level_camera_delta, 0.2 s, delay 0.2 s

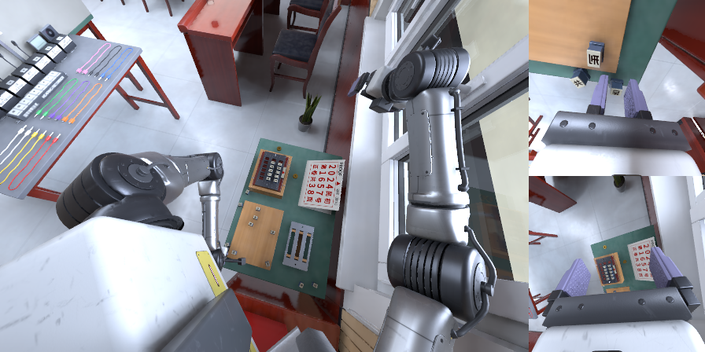R 286 357 372, 5 82 57, 91 19 -36, 94. L -185 843 -43, 0 100 0, -27 0 -96, 28. Base. Head 57 68. Camera 875, 0 93 37, 100 0 0

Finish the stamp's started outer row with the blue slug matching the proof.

R500500500 L500504500500500500479 B500500500
